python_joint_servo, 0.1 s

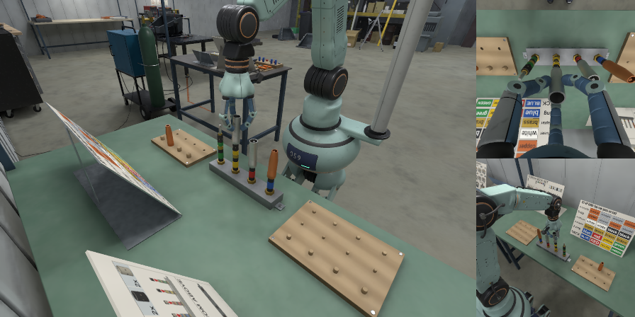R joints 5 4 109 1 57 -66, 402 -34 197, 1 0 -100, 49 87 0, 19, tips 0 -16 147, 17 10 147, -14 9 146. Torso joints 251. Base. Camera 833 404 496, -59 -58 -56, -71 70 2
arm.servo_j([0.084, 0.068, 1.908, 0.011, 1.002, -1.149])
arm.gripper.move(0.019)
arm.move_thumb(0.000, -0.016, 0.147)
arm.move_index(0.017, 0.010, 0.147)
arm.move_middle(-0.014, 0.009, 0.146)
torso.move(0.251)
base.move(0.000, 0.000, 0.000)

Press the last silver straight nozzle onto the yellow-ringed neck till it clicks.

arm.servo_j([0.084, 0.074, 1.917, 0.012, 0.988, -1.149])
arm.gripper.move(0.004)
arm.move_thumb(0.001, -0.003, 0.141)
arm.move_index(-0.001, -0.002, 0.136)
arm.move_middle(0.000, 0.003, 0.139)
